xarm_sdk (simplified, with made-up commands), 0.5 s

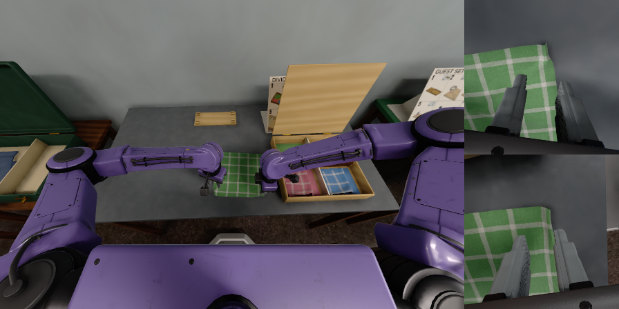R 355 -131 83, 1 0 -100, -100 -1 -1, 28. L 374 72 93, 0 0 -100, 36 93 0, 33. Base. Head 0 57. Camera 120 0 709, 54 0 -84, 0 -100 0
right.set_servo_cartesian([354.9, -130.9, 82.9, -179.4, 0.3, -89.4])
right.set_gripper_position(254)
left.set_servo_cartesian([374.0, 72.1, 93.3, -179.8, -0.1, 158.7])
left.set_gripper_position(297)
base.move(0.0, 0.0, 0.0)
head.move(-0.1, 57.4)

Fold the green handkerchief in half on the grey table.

right.set_servo_cartesian([417.3, -131.8, 85.6, -180.4, 0.0, -89.4])
right.set_gripper_position(290)
left.set_servo_cartesian([420.7, 74.1, 85.8, -180.1, 0.2, 115.4])
left.set_gripper_position(324)
head.move(-0.1, 57.3)
